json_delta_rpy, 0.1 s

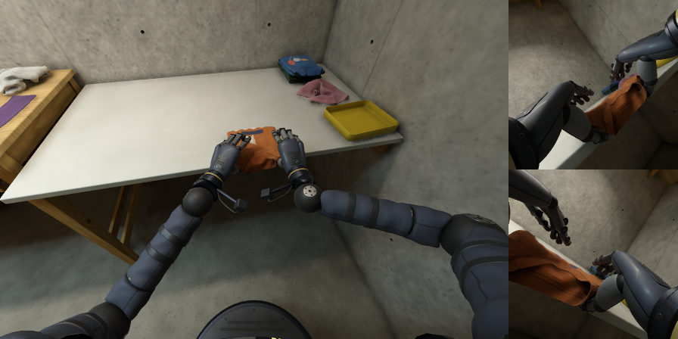R 613 -77 32, 80 17 -57, 56 12 82, 77, tips 15 4 124, 21 100 126, 4 90 125, -12 87 121, -28 83 110. L 584 36 31, 75 -33 -58, -53 23 -82, 81, tips 16 -1 125, 21 -101 126, 4 -92 126, -13 -91 122, -27 -91 109. Base. Head 0 49. Camera 128 0 477, 66 0 -75, 0 -100 0

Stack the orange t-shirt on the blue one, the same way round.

{"right": {"position": {"x": -1.0, "y": -0.1, "z": -0.6}, "grip": 0.74, "thumb": {"thumb_x": 0.0, "thumb_y": 1.3, "thumb_z": 0.0}, "middle": {"middle_x": 0.0, "middle_y": -1.6, "middle_z": 0.0}, "ring": {"ring_x": 0.0, "ring_y": -1.5, "ring_z": 0.0}}, "left": {"position": {"x": -0.9, "y": 0.4, "z": -0.6}, "grip": 0.78, "thumb": {"thumb_x": 0.4, "thumb_y": -1.2, "thumb_z": 0.0}, "middle": {"middle_x": 0.0, "middle_y": 1.6, "middle_z": 0.0}, "ring": {"ring_x": 0.0, "ring_y": 1.6, "ring_z": 0.0}, "little": {"little_x": 0.2, "little_y": 2.0, "little_z": 0.1}}}
